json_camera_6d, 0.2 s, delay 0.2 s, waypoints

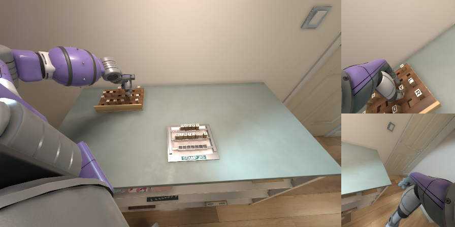R 435 159 139, 0 68 74, 72 -51 47, 96, tips 15 -12 123, 21 106 124, 4 106 125, -13 107 122. L -219 -112 721, 1 68 73, 2 73 -68, 10, tips 15 -29 124, 15 -65 125, 6 -44 74, -10 -40 66. Base. Head 46 47. Camera 526, 0 -68 -74
{"right": {"position": [0.435, 0.159, 0.139], "rotation": [-0.694, -0.531, 0.487, 0.720, -0.511, 0.469], "gripper": 0.096, "thumb": [0.015, -0.012, 0.123], "index": [0.021, 0.106, 0.124], "middle": [0.004, 0.106, 0.125], "ring": [-0.013, 0.107, 0.122]}, "left": {"position": [-0.219, -0.112, 0.721], "rotation": [1.000, -0.021, 0.012, 0.024, 0.734, -0.679], "gripper": 0.010, "thumb": [0.015, -0.029, 0.124], "index": [0.015, -0.065, 0.125], "middle": [0.006, -0.044, 0.074], "ring": [-0.010, -0.040, 0.066]}, "base": [0.000, 0.000, 0.000], "head": [0.804, 0.828]}

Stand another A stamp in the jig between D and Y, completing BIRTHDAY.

{"right": {"position": [0.434, 0.159, 0.139], "rotation": [-0.693, -0.531, 0.488, 0.721, -0.511, 0.469], "gripper": 0.096, "thumb": [0.015, -0.012, 0.123], "index": [0.021, 0.106, 0.124], "middle": [0.004, 0.106, 0.125], "ring": [-0.013, 0.107, 0.122]}, "left": {"position": [-0.223, -0.113, 0.725], "rotation": [0.998, -0.041, 0.042, 0.059, 0.733, -0.678], "gripper": 0.010, "thumb": [0.015, -0.028, 0.124], "index": [0.015, -0.063, 0.125], "middle": [0.006, -0.043, 0.073], "ring": [-0.010, -0.040, 0.066]}, "base": [0.000, 0.000, 0.000], "head": [0.802, 0.828]}
